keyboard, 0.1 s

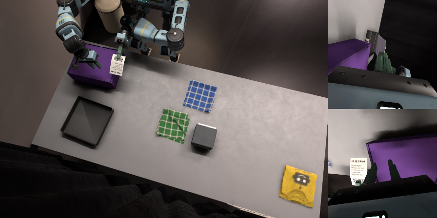R -431 1158 626, 23 97 -6, -96 24 15, 32. L -307 1163 682, -24 22 -95, -4 -98 -21, 0. Base. Camera 2142, -4 95 30, 100 4 0

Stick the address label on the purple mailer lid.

B -2 -17 -0.1
